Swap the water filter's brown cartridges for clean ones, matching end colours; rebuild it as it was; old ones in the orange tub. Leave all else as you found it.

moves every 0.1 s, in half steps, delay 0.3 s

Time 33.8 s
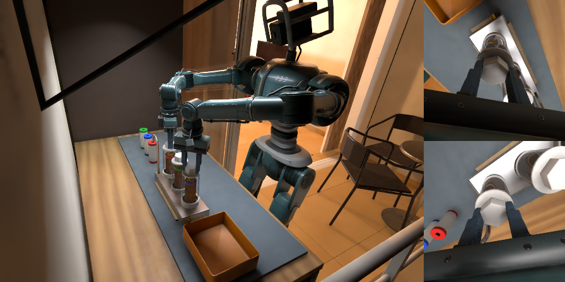C526 R468615473500600501517501401036e474566548 L492615430500600500403500524036e558544398

R499500496498402500500 L500500500500404500500
R499500496498396500500 L500500500500400500500
R499500496498396498500 L500500500500400500500e499486504
R499500496496396499500 L500500500498400500500
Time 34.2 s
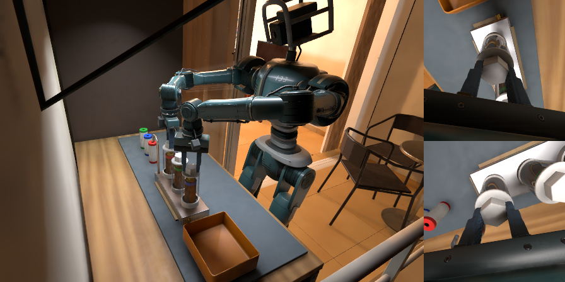C526 R468615473500600501545501410035e474565548 L492615430500600500400500495035e558544398

R501500496496394499500 L500500500498400500500
R501500496496396499500 L500500500498402500500
R501500496496396499500 L500500500498400500500
R501500496496396499500 L500500500498400500500e493484509
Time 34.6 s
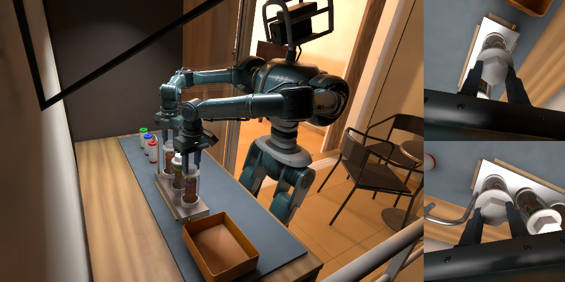C526 R467615473499600501594501466035e474564547 L492615430500600500430500429035e558541399

R501500496495396497500 L500500500498400500500
R501500496497396496500 L500500500498400498500
R501500496497398496500 L500500500498400498500
R501500496497396496500 L500500500498400498500
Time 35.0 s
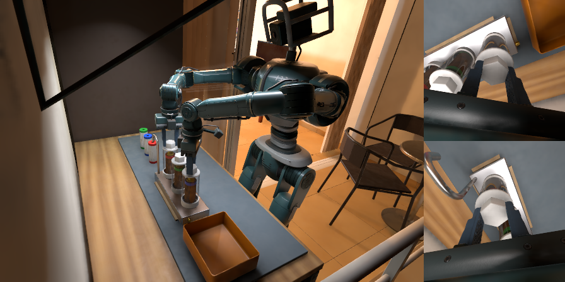C526 R467615473499600501592501539035e474563548 L492615430500600500495500400035e558539400

R503498495497396496500 L500498500498400498500e496480511
R504496497498396498500 L500498500498400498500
R504496497498396498500 L500496500498400498500
R504494497498396498500 L500494500500400498500
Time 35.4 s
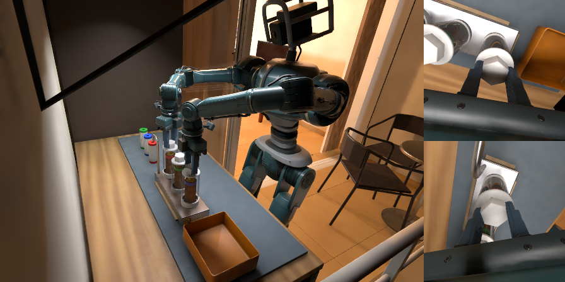C526 R467615473499600501541500591035e474562548 L492615430499600500563501423035e558537401

R504492497498396498500 L500492500500400498500
R504490497498402498500 L500490500500406498500e496476515
R502490498497438496500 L500492500500442498500
R500496500500478498500
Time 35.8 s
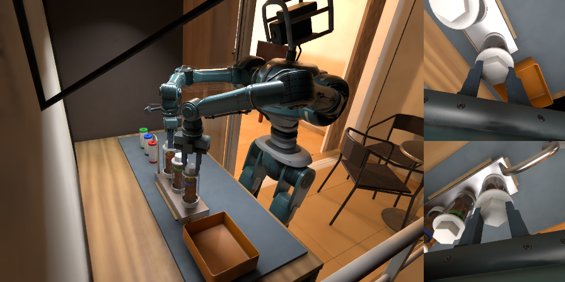C526 R467615473499600501458499591035e473561548 L492615430499600500600501495035e557532403

R502500498 L500500500500496500500
hold
hold
hold
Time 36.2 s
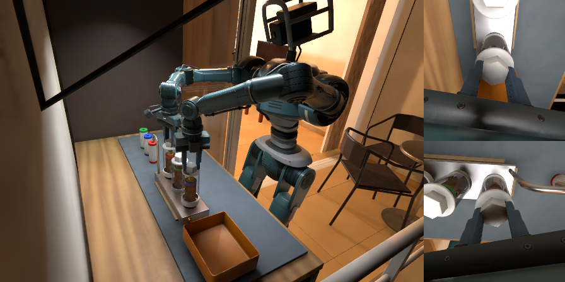C526 R467614473500600500428500570035e473561548 L492614430500600500596500529035e557530404

hold
R502466500 L500466500
R502430500 L500432500
R500402500 L500402500
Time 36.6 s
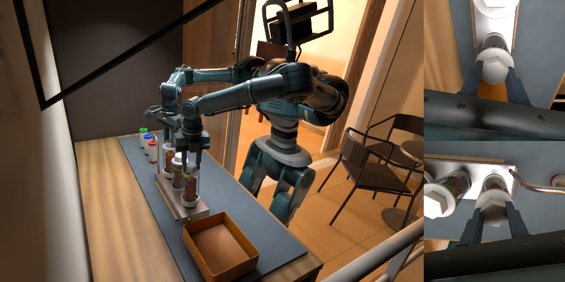C526 R467614473499600501428499570035e473561547 L492614430500600500595500530035e557530404

R500394500 L500392500
R498386498 L498386500
R502388502e507436495 L504390501500502500500
R527402516500506500500e510422513 L527402516500514500500
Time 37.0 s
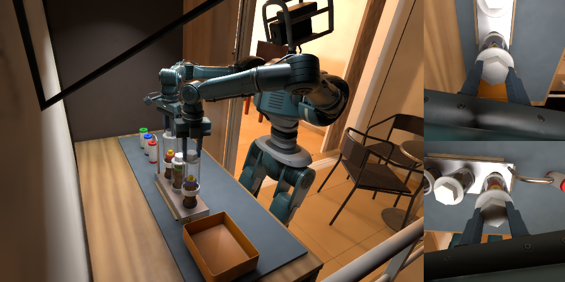C526 R468599472500600500428500570035e473555547 L492599430500600500595500530035e559525405

R554424532500512500500e512422535 L552424532500526500500
R577454548500520500500e508448549 L576454546500542500500
R588486557500526500500e503478554 L590486554500552500500
R584530553502528498500e498504549 L585530551500556498500
